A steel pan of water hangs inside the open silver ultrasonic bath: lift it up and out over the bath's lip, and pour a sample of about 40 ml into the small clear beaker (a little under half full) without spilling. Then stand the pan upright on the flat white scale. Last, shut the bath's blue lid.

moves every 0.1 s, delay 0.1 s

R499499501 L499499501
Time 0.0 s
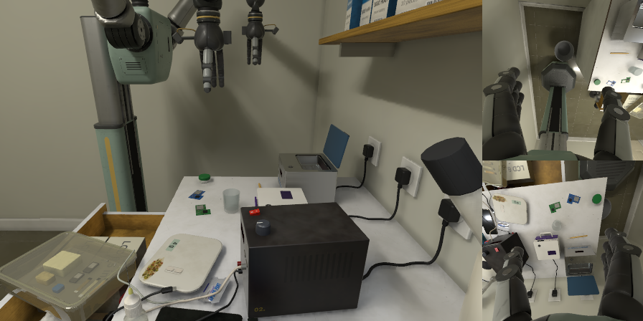C521 R479519444499600500501500600126t500425645i523574647m500574647r477574647e407428435 L513504556500600501498501400126t500576645i523426647m500426647r477426647e461415614

hold
R499499500500501499500
R498500497501502499500
R498501494501503498500
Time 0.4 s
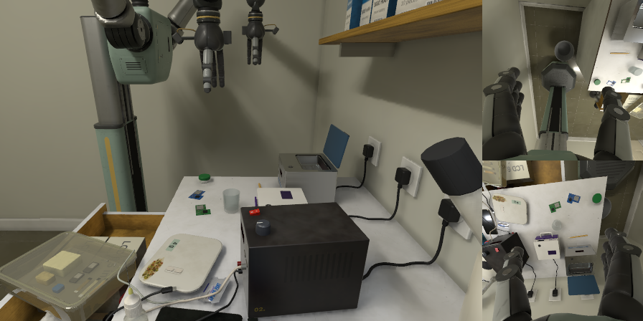C521 R479520444500600501503499600126t500425645i523574647m500574647r477574647e406428435 L513504556500600501498501400126t500576645i523426647m500426647r477426647e461415614

R498502492502504497500
R498504490502505496500
R498506489503505496500
R499508488504506496500
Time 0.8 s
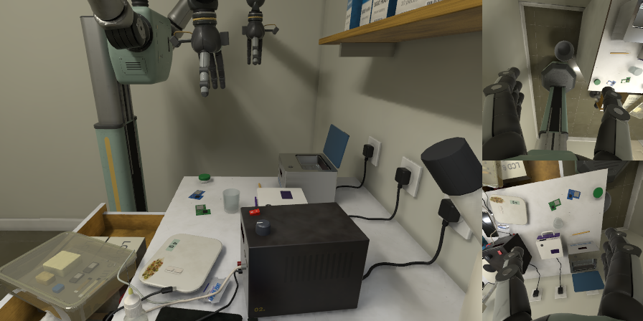C521 R479522439505600505510495599126t500425645i523574647m500574647r477574647e402433431 L513504556500600501498501400126t500576645i523426647m500426647r477426647e461415614

R499510487504507496500e490521488
R499513488504508496500e490526486
R500516490505507495500e491530486
R503518492506507495500e492531487
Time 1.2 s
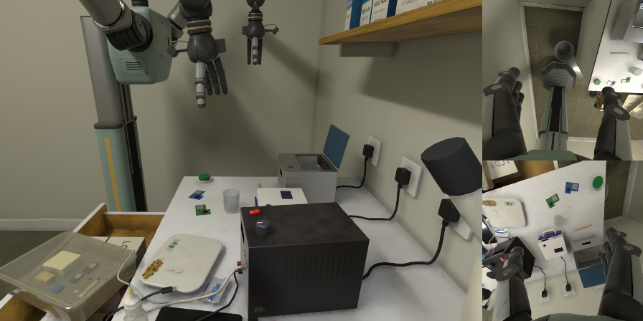C521 R479527434511599510519488598126t500425645i523574647m500574647r477574647e398441427 L513504556500600501498501400126t500576645i523426647m500426647r477426647e461415614

R504521494506507496500e495534487
R507524498506506496500e500535488
R510527502506505496500e504538489
R513527506506504497500e507539490
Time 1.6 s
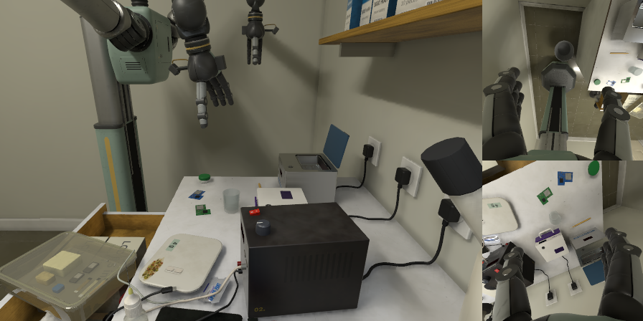C521 R482537432519596518527477594126t500425645i523574647m500574647r477574647e395455422 L513504556500600501498501400126t500576645i523426647m500426647r477426647e461415614

R516527511505502498500e513537492
R520527516505501498500e519537494
R523526520504500498500e523535496
R526522522503499498500e526530498
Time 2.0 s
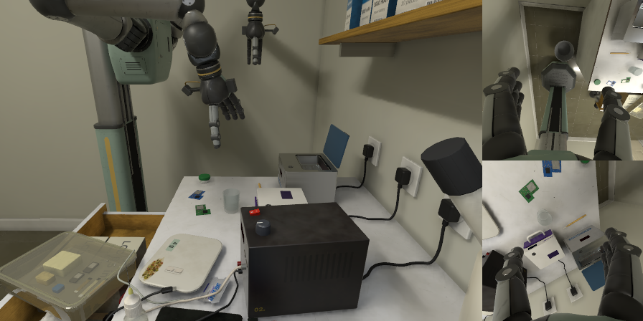C521 R492551438522594527528468590126t500425645i523574647m500574647r477574647e402474418 L513504556500600501498501400126t500576645i523426647m500426647r477426647e461415614

R527521525502498498500e530528501
R528517526500496499500e532524502
R530514528499495499500e536517504
R531508527497495498500e538510506
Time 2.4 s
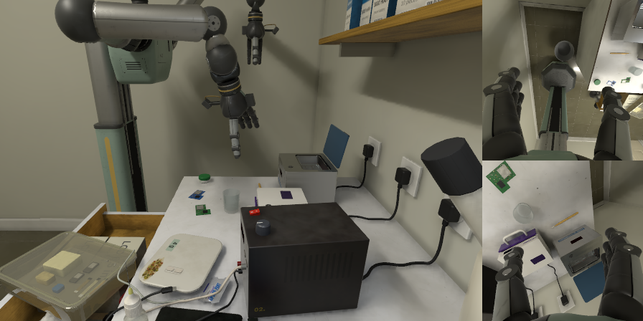C521 R504559449522593529523466591126t500425645i523574647m500574647r477574647e416484419 L513504556500600501498501400126t500576645i523426647m500426647r477426647e461415614

R531505527495495498500e538506508
R530502525494494498500e538503510 L498499502
R528499521494494498500e535499511
R527496519493494498500e535493512
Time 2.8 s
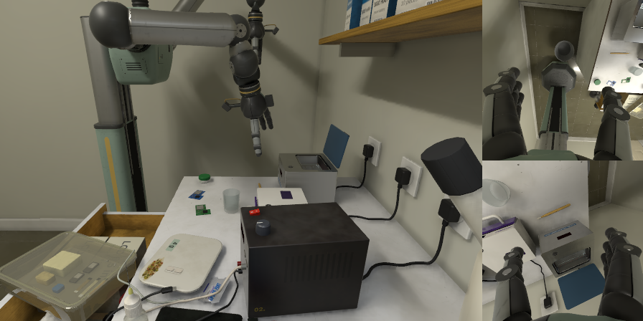C521 R518561459522594524514472595126t500425645i523574647m500574647r477574647e431485423 L513504556500600501498501400126t500576645i523426647m500426647r477426647e461415614

R525492515492495497500e532492512
R523490512491496497500e528490512
R521490510491496497500e526488512
R520488507491497497500e523487512
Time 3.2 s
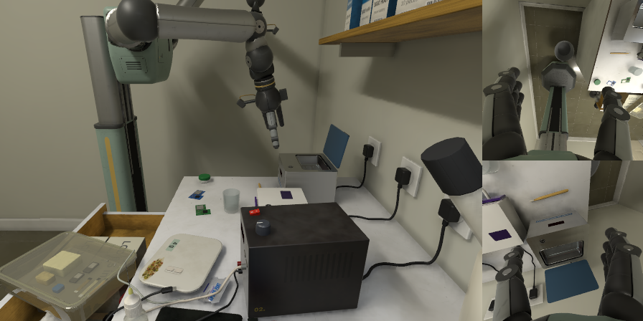C521 R528558464524596515507483598126t500425645i523574647m500574647r477574647e441482427 L513505556500600501498501400126t500576645i523426647m500426647r477426647e461415614

R517488505492497498500e520487511
R515488504493497498500e516487510
R512488502493498498500e512488508
R509489501494499498500e511490508
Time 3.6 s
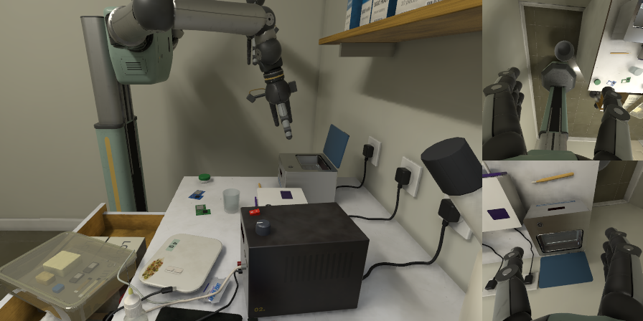C521 R536553465527596504502495600126t500425645i523574647m500574647r477574647e450475433 L513505556500600501498501400126t500576645i523426647m500426647r477426647e461415614

R507491501496499498500e508492506
R504494501497499499500e505495504
R502496501 L499499501
hold
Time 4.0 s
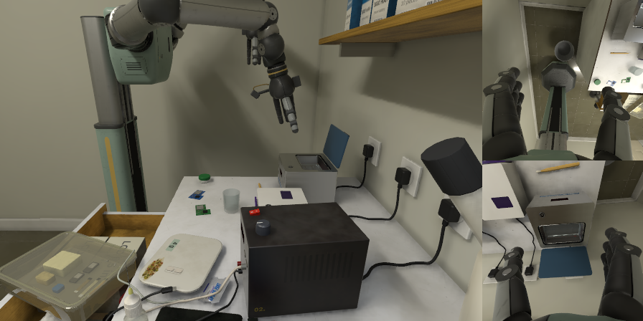C521 R539551465529596500501500600126t500425645i523574647m500574647r477574647e452472434 L513504556500600501498501400126t500576645i523426647m500426647r477426647e461415614

hold
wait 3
R498497502
hold
R498498502
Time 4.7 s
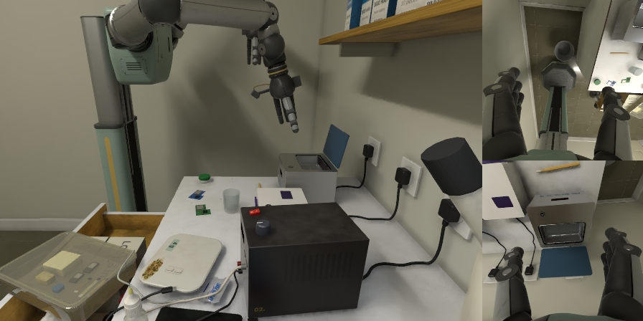C521 R539550465529596500501500600126t500425645i523574647m500574647r477574647e452472434 L513504556500600501498501400126t500576645i523426647m500426647r477426647e461415614

hold
hold
R499499501
R503504501t500504500i500496500m500496500r500496500
R508510500t500507500i500493500m500493500r500493500
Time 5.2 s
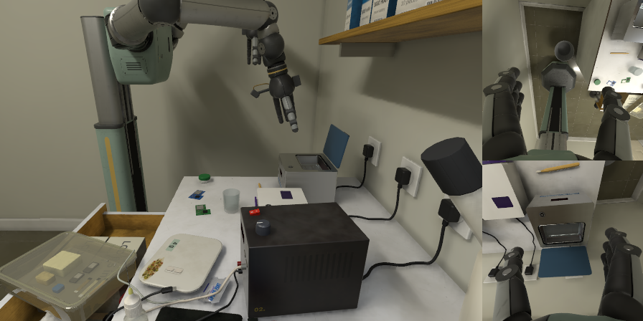C521 R538550465529596500501500600126t500425645i523574647m500574647r477574647e452472434 L513504556500600501498501400126t500576645i523426647m500426647r477426647e461415614

R515519500t500510500i500490500m500490500r500490500
R521526500t500510500i500490500m500490500r500490500
R524530499t500509500i500489500m500489500r500489500
R524529499t500507500i500489500m500489500r500489500
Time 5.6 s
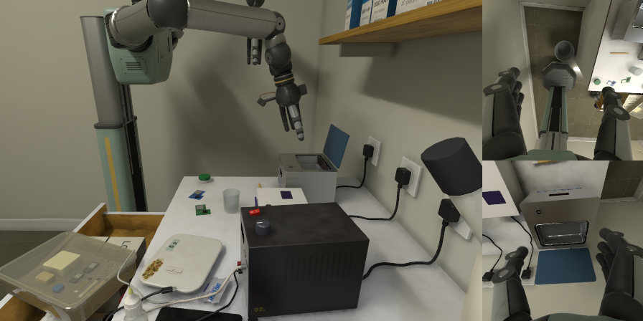C521 R546560465528596500501499600109t500435646i523562647m500562647r477562647e460477440 L513504556500600501498501400126t500576645i523426647m500426647r477426647e461415614

R520524499t500506500i500489500m500489500r500489500
R515519500t500506499i500489499m500489499r500489499
R509513500t500507499i500496499m500496499r500496499
R506508501t500508499i500496500m500496500r500496500
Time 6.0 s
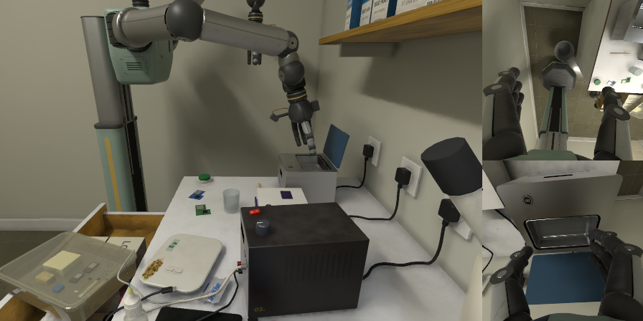C521 R555571464528596500501499600088t500443646i523549647m500549647r477549647e466481446 L513504556500600501498501400126t500576645i523426647m500426647r477426647e461415614

Rt500509499i500497500m500497500r500497500
R500500501t500500501
Rt500510501i500491500m500491500r500491500
Rt500501500i500499500m500499500r500499500
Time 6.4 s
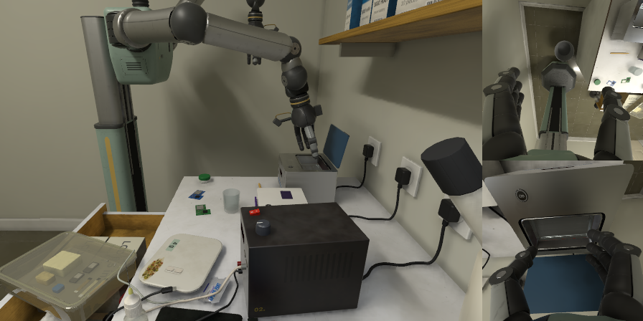C521 R556572464529596500501500600079t500448645i523546646m500546646r477546646e466482447 L513504556500600501498501400126t500576645i523426647m500426647r477426647e461415614

Rt500504499
R499500501t500501499
R500503501
R501507501t500501500
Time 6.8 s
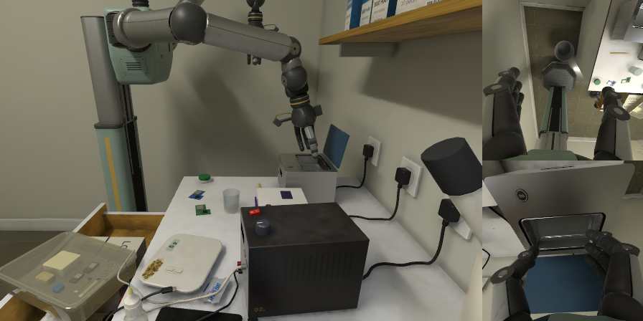C521 R556573464529596500501500600074t500452645i523544646m500544646r477544646e466482447 L513504556500600501498501400126t500576645i523426647m500426647r477426647e461415614

R501510501
R501513501
R501516501
R501517501
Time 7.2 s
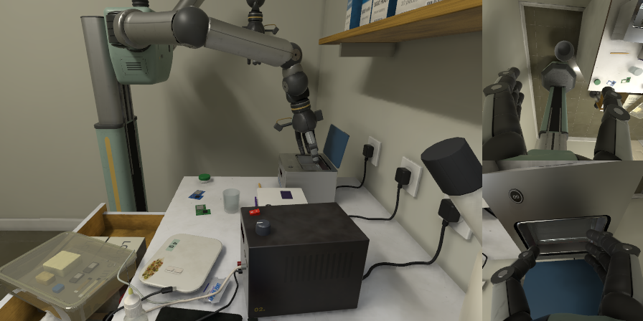C521 R557577464529596500501499600074t500453645i523545646m500545646r477545646e467484448 L513504556500600501498501400126t500576645i523426647m500426647r477426647e461415614

R500516501
R500515501e506506508
R500513500
R501510501
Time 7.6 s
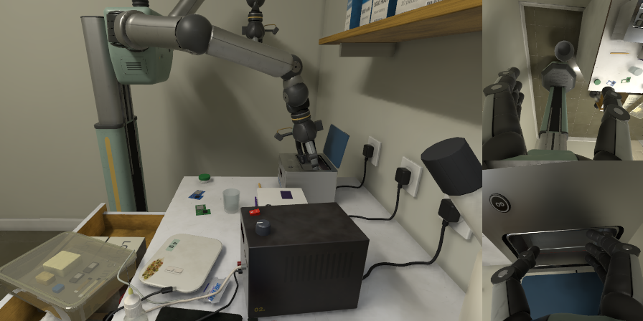C521 R558586464529596500501500600074t500453645i523545646m500545646r477545646e469488451 L513504556500600501498501400126t500576645i523426647m500426647r477426647e461415614

R500509501
R499505501
R499502501
R499500501
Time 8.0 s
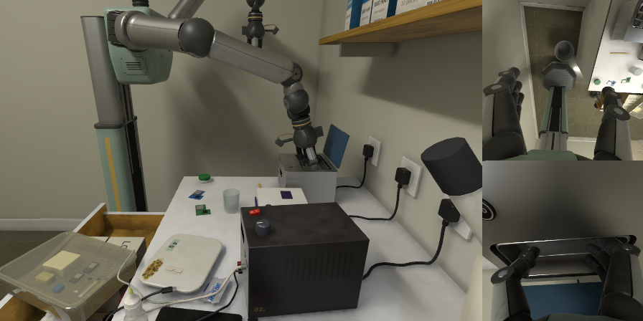C521 R559589464529596500501500600074t500453645i523545646m500545646r477545646e470490452 L513504556500600501498501400126t500576645i523426647m500426647r477426647e461415614

hold
hold
Rt500488500i500509500m500511500r500511500
hold
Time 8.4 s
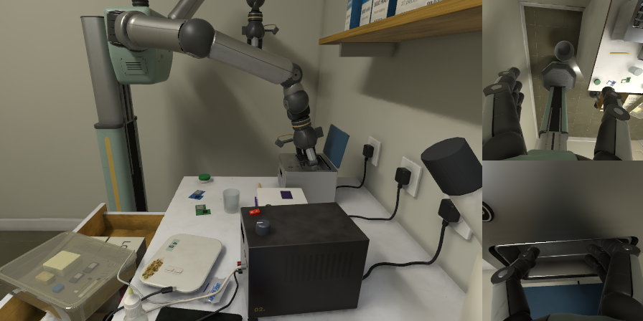C521 R559590464529596500501500600074t500453645i523545646m500545646r477545646e470490452 L513504556500600501498501400126t500576645i523426647m500426647r477426647e461415614

Rt500488500i500508500
Rt500490500
Rt500489499m500504500r500504500
Rt500487498i500502500m500506500r500506500
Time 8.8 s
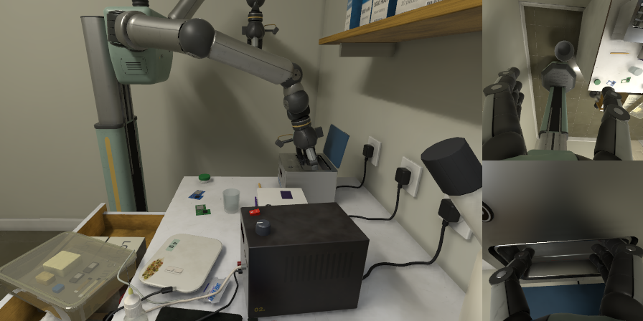C521 R559590464529596500501500600092t500443646i523553647m500553647r477553647e470490452 L513504556500600501498501400126t500576645i523426647m500426647r477426647e461415614

Rt500483496i500503500m500508499r500509499
Rt500479494i500505500m500511498r500511498
Rt500476491i500507499m500513497r500513497
R499499500499501500500t500473489i500509498m500515496r500515496
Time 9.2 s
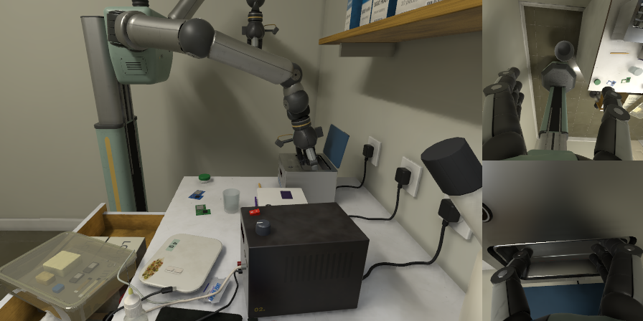C521 R559590464529596501500499600095t500440647i523552647m500553648r477553648e470490452 L513504556500600501498501400126t500576645i523426647m500426647r477426647e461415614

hold
hold
R499495500
R499491500
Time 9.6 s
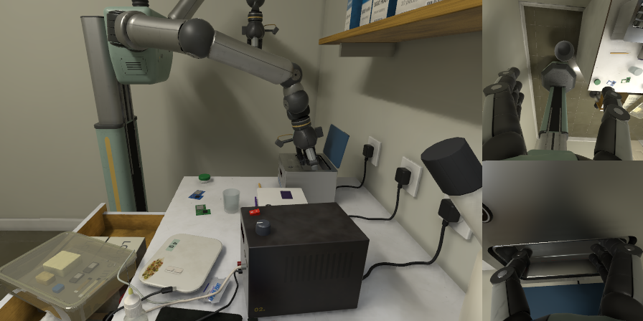C521 R559590464529596501501499600095t500440646i523552647m500552648r477552648e470490452 L513504556500600501498501400126t500576645i523426647m500426647r477426647e461415614

R499483501t500496498i500504499m500505499r500505499
R498476501t500491497i500506499m500508498r500508498
R499471501t500485495i500508498m500511497r500511497
R498470501t500478493i500510498m500514496r500514496
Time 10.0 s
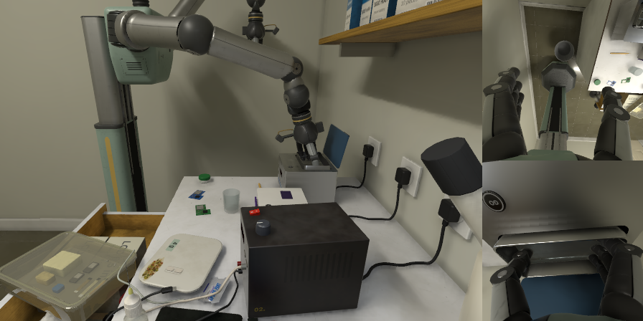C521 R559584464529596500501500600092t500442646i523552647m500552647r477552647e469487450 L513505556500600501498501400126t500576645i523426647m500426647r477426647e461415614

R498469501t500475491i500512497m500515496
R495472501500500499500t500473489i500514497m500517496r500516496
R486478499501500499500
R475484497502500498500
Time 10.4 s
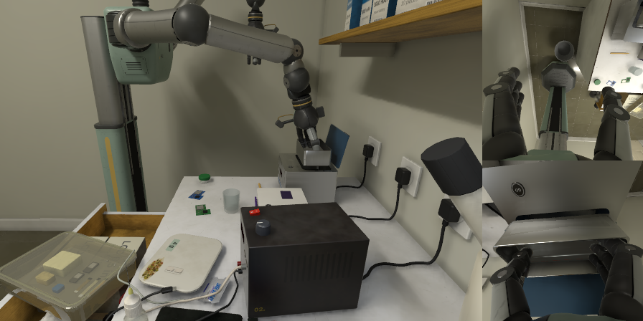C521 R557571464530595500501500600094t500440646i523552647m500552647r477552647e465481445 L513505556500600501498501400126t500576645i523426647m500426647r477426647e461415614

R465491494503500498500
R459496493503500497500e464498469
R458499493504499497500
R457500493504500497500
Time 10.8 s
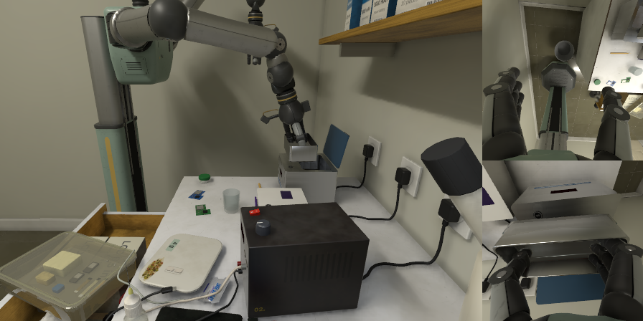C521 R542569461534594504501495600095t500440646i523552647m500552647r477552647e448480432 L513504556500600501498501400126t500576645i523426647m500426647r477426647e461415614

R458502493504500497500
R458504493504500497500
R459506493504499497500
R461508494504499497500
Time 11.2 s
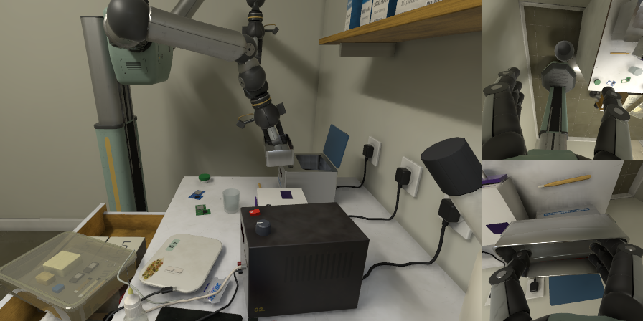C521 R525571457538592510501489599095t500440646i523552647m500552647r477552647e429482422 L513504556500600501498501400126t500576645i523426647m500426647r477426647e461415614

R466510495504500497500
R470512495504500497500
R475511496503500497500
R478509496502500498500
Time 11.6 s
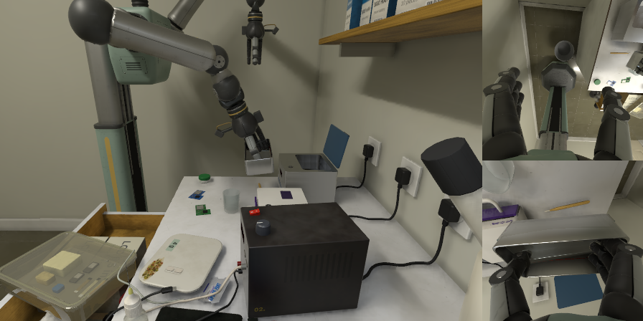C521 R512575455542590515500484599095t500440646i523552647m500552647r477552647e417483419 L513504556500600501498501400126t500576645i523426647m500426647r477426647e461415614

R482506497502500498500
R485505498502500499500
R489503499501500499500
R493502500
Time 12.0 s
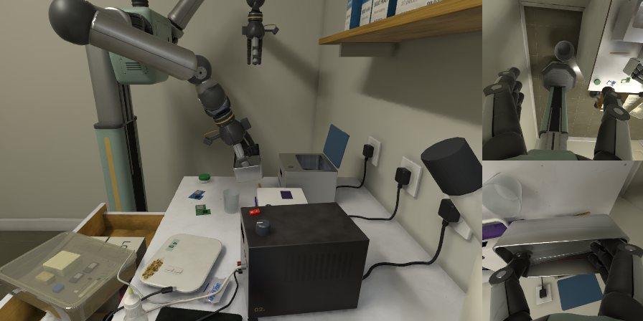C521 R505579453544588517499481598095t500440646i523552647m500552647r477552647e408483418 L513504556500600501498501400126t500576645i523426647m500426647r477426647e461415614

R496500501
hold
hold
hold
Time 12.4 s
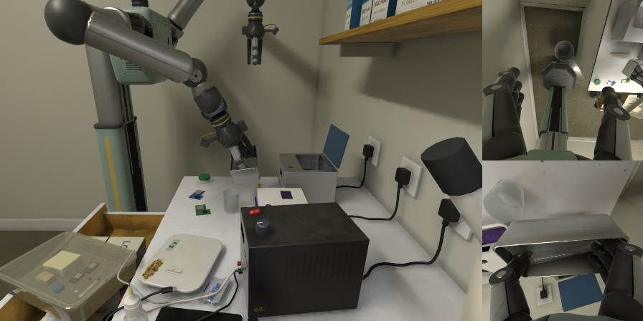C521 R503580453545588518499481598095t500440646i523552647m500552647r477552647e407483418 L513504556500600501498501400126t500576645i523426647m500426647r477426647e461415614

hold
hold
hold
hold
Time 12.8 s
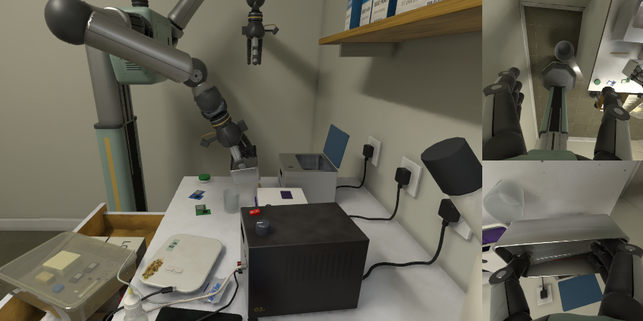C521 R503580453545588518499481598095t500440646i523552647m500552647r477552647e407483418 L513504556500600501498501400126t500576645i523426647m500426647r477426647e461415614

hold
hold
hold
hold
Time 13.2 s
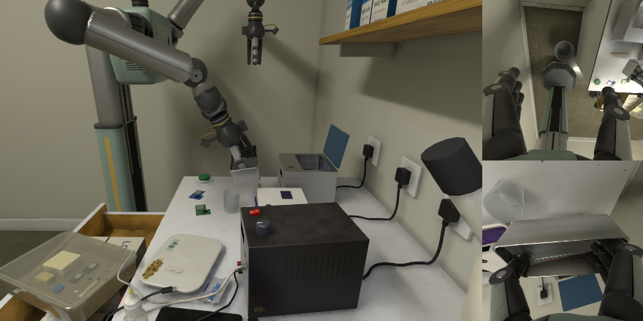C521 R503580453545588518499481598095t500440646i523552647m500552647r477552647e407483418 L513504556500600501498501400126t500576645i523426647m500426647r477426647e461415614

hold
hold
R498499501501500500500
R498499501501500499500
